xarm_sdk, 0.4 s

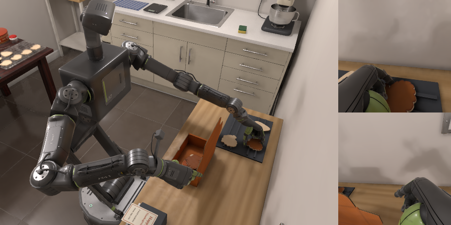R 563 -230 242, 8 70 -71, 99 -12 0, 57, tips 15 -4 124, 15 93 127, 6 43 74, -10 40 66, -22 39 60. L 754 223 25, 24 -41 -88, -86 -51 0, 49, tips 15 -2 125, 15 -89 125, 6 -43 71, -10 -40 63, -21 -39 57. Base. Camera 724 -776 1012, -30 68 -66, 90 43 3
right.set_servo_cartesian([563.3, -229.7, 242.3, -179.9, -44.5, 83.2])
right.set_gripper_position(503)
right.move_thumb(15.3, -3.5, 124.2)
right.move_index(15.4, 93.2, 127.2)
right.move_middle(6.3, 43.4, 74.2)
right.move_ring(-10.2, 40.4, 65.7)
right.move_little(-21.7, 38.8, 59.7)
left.set_servo_cartesian([754.0, 222.6, 25.1, -179.9, -28.1, -59.4])
left.set_gripper_position(433)
left.move_thumb(15.2, -2.4, 124.5)
left.move_index(15.3, -89.1, 125.4)
left.move_middle(6.2, -43.5, 70.6)
left.move_ring(-9.6, -40.3, 63.0)
left.move_little(-20.7, -39.0, 56.5)
base.move(0.0, 0.0, 0.0)

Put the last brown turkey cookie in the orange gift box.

right.set_servo_cartesian([563.5, -229.6, 242.2, -179.9, -44.5, 83.2])
right.move_thumb(15.4, -2.9, 124.1)
right.move_index(15.3, 97.7, 125.3)
right.move_middle(6.3, 43.5, 73.7)
right.move_ring(-10.3, 40.7, 65.9)
right.move_little(-21.4, 38.8, 59.8)
left.set_servo_cartesian([753.4, 222.7, 27.4, -179.9, -28.2, -59.4])
left.set_gripper_position(305)
left.move_thumb(15.7, -9.4, 124.5)
left.move_index(15.8, -82.7, 125.4)
left.move_middle(6.2, -43.5, 65.6)
left.move_ring(-9.5, -40.3, 59.0)
left.move_little(-20.6, -39.3, 53.9)
base.move(0.0, -0.2, 0.0)
